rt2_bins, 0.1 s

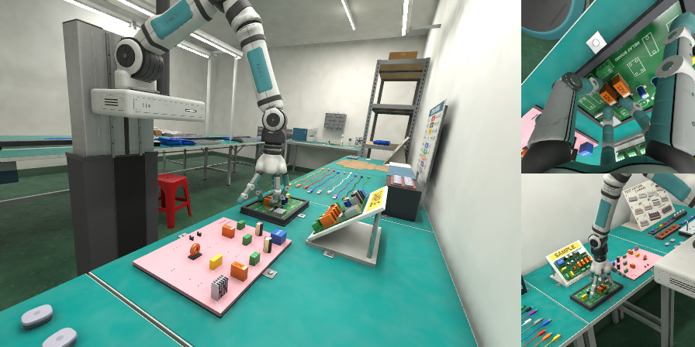R 528 133 31, 2 -1 -100, 100 -4 2, 38, tips 0 -27 146, 108 -35 133, 16 21 146, -16 22 146, -108 -35 133. Base. Camera 850 -523 275, -47 86 -22, 86 50 9

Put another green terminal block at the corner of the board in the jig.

0 128 128 128 128 128 128 194 128 128 128 129 128 127 128 128 128 128 128 128 127 128 127 128 128 128
